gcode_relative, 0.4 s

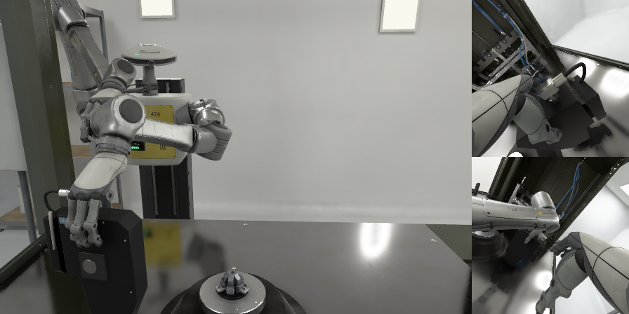R 591 42 326, 34 0 -94, 94 0 34, 104, tips 9 -10 133, 25 112 135, 7 113 135, -11 113 131. L 870 125 207, 0 1 -100, -99 16 0, 55, tips 12 -12 134, 25 -83 136, 6 -83 136, -11 -84 131. Camera 1444 426 516, -96 -5 -27, -5 100 -1

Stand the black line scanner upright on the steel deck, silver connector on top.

T1 G91 G1 X-0.4 Y0.0 Z0.2
T2 G91 G1 X-0.3 Y0.0 Z0.3 A0.0 B0.0 C0.0 S61.7
T2 M100 (thumb) -0.2 -0.1 0.0
T2 M100 (index) 0.0 -2.5 0.0
T2 M100 (middle) 0.0 -2.0 0.0
T2 M100 (ring) 0.0 -2.1 0.0
